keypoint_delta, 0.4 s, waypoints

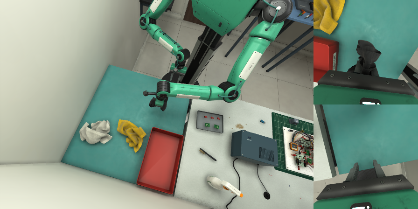R 225 910 564, -7 95 -32, -95 3 31, 45. L 95 866 348, -2 100 0, 19 1 98, 16. Base. Camera 1020, 9 93 37, 100 -10 0

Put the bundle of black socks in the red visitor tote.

R500500500 L536495344497501490498500506 B500500500
